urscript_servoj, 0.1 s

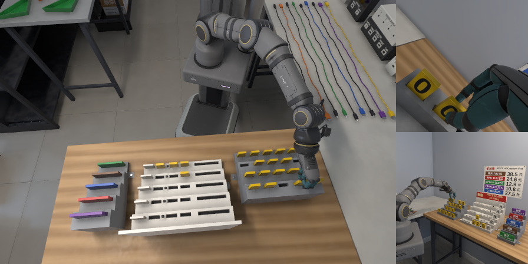R joints -55 57 -24 49 0 33 28, 572 443 963, 17 7 -98, 91 36 18, 9, tips 12 24 104, 13 55 106, 5 36 62. Torso joints 523. Base. Camera 822 185 1625, -43 -14 -89, -29 96 -1
servoj([-0.9612, 0.9888, -0.4250, 0.8510, 0.0035, 0.5753, 0.4811])
rq_move(225)
set_thumb([0.012, 0.024, 0.104])
set_index([0.013, 0.055, 0.106])
set_middle([0.005, 0.036, 0.062])
set_torso([0.523])
set_base([0.000, 0.000, 0.0000])

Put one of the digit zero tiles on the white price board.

servoj([-0.9617, 0.9878, -0.4251, 0.8516, 0.0033, 0.5758, 0.4812])
rq_move(246)
set_thumb([0.012, 0.029, 0.104])
set_index([0.013, 0.049, 0.106])
set_middle([0.005, 0.037, 0.062])
